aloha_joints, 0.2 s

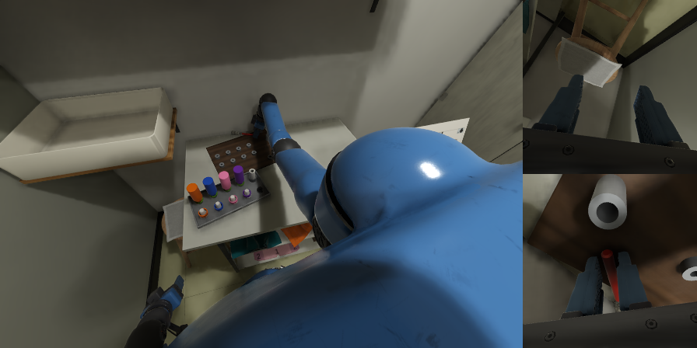R joints 29 57 40 14 -84 -70, 713 -501 827, 30 10 -95, -64 76 -12, 21. L joints -12 -38 140 0 -67 14, 327 163 744, 56 -12 -82, 1 99 -14, 58. Torso joints 541. Base. Head -38 52. Camera 89 -47 1460, 48 -38 -79, -62 -78 0
[-0.208, -0.664, 2.445, 0.004, -1.170, 0.241, 0.62, 0.500, 0.992, 0.698, 0.240, -1.468, -1.215, 0.22, 0.541, 0.000, 0.000, 0.000, -0.669, 0.913]

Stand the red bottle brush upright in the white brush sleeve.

[-0.208, -0.663, 2.445, 0.004, -1.171, 0.241, 0.62, 0.498, 0.996, 0.683, 0.239, -1.455, -1.216, 0.22, 0.541, 0.000, 0.000, 0.000, -0.668, 0.913]
